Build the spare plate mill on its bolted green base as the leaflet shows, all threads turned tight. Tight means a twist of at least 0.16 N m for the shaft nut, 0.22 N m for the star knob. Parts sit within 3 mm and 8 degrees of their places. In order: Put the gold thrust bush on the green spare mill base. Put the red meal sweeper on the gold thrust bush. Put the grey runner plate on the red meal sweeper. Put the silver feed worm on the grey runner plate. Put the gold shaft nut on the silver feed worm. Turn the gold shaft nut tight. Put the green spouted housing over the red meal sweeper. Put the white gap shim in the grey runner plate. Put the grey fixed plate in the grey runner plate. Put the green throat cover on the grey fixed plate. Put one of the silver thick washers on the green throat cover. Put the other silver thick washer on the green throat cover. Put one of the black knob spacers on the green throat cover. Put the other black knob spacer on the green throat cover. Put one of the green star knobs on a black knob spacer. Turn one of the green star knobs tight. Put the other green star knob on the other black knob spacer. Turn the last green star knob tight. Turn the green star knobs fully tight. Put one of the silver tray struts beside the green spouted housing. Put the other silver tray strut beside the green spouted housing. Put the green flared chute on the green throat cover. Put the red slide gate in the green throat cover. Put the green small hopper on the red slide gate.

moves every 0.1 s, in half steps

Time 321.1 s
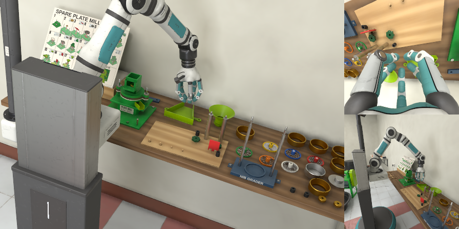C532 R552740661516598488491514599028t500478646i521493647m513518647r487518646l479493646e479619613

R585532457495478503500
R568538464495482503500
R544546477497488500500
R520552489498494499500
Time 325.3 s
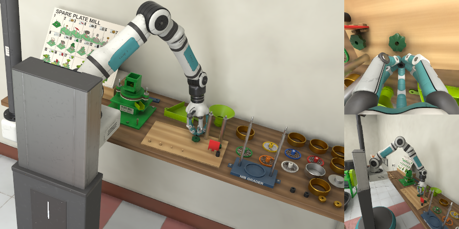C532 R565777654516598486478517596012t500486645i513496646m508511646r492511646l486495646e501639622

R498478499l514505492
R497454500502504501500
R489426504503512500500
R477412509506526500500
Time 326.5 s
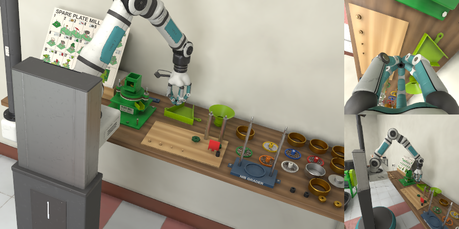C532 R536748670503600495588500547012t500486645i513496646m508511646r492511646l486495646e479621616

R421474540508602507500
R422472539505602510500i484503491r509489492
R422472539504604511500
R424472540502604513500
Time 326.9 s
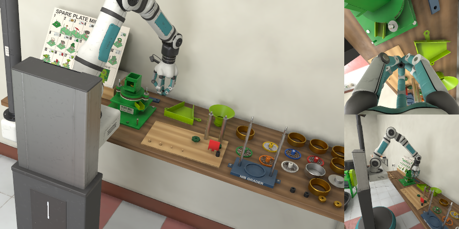C532 R519742679495600499596504474012t500486646i513496646m508511646r492511646l486495646e472618615

R425474538501600511500
R430478535498592511500
R448492524497568510500m490489492
R469508515499542507500
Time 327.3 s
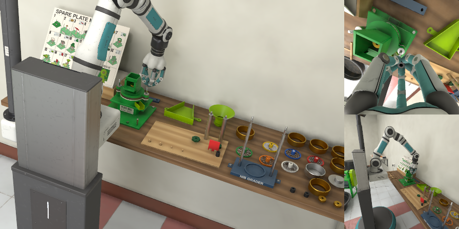C532 R504739687489599503561509422012t500486646i513496646m508511646r492511646l486495646e467617615

R488510505500520503500
hold
hold
R501498498502500501500
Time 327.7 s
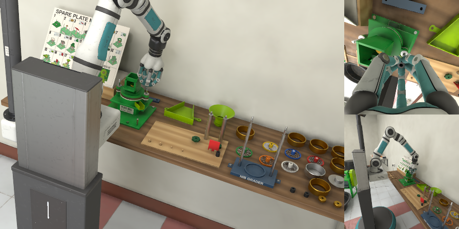C532 R503740688488599504554510416012t500486646i513496646m508511646r492511646l486495646e467617616

hold
R501502498
R503506500
R504510501
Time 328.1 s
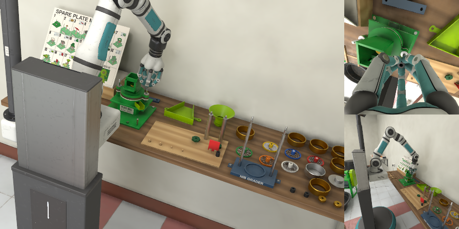C532 R503741689488599505554511416012t500486646i513496646m508511646r492511646l486495646e468617616

R503508497
R501506496
R501504496
R500504497
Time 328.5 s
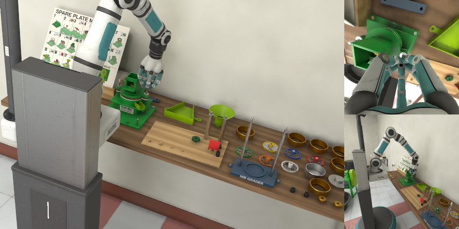C532 R503743688488599505554511416012t500486646i513496646m508511646r492511646l486495646e468618617

hold
hold
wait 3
Rm489490491
R503500497
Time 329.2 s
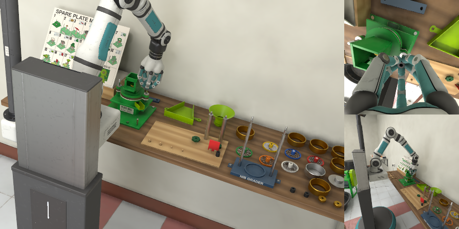C532 R503743688488599505554511416012t500486646i513496646m508511646r492511646l486495646e469618617

hold
hold
hold
R500508497500500503500
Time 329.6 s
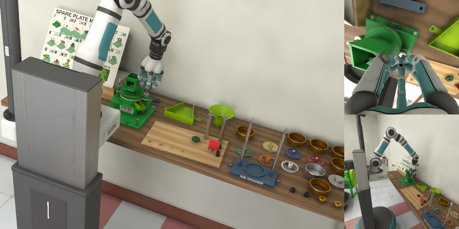C532 R504743688487599505554511416012t500486646i513496646m508511646r492511646l486495646e469618618

R501518498503500505500
R501524498505500507500
R503522497503500505500
R500518497
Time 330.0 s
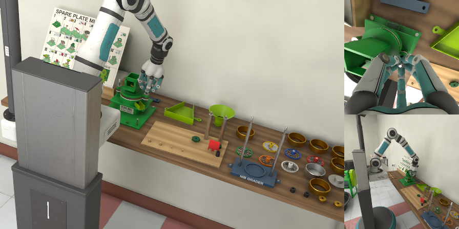C532 R504748688483598507553515417012t500485646i513496646m508511646r491511646l486495646e471620620

R500516497t500507496i488502493m493492494r507492494l511504494
Rt500502499i496501498m498497498r503497498l504502498
Rt500499500i501500500m500501500r500501500l499500500
Rm500501500
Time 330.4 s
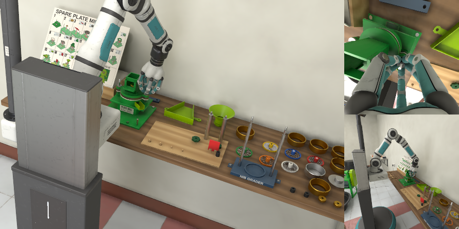C532 R504750688483598507553515417015t500484646i514496647m509512646r491512646l484495647e472620621

Rt500499500m500501500r500501500
Ri501500500r500501500l499500500
Rt500498500i502499500m501502500r499502500l498499500
Rm501502499r499502499l498499499
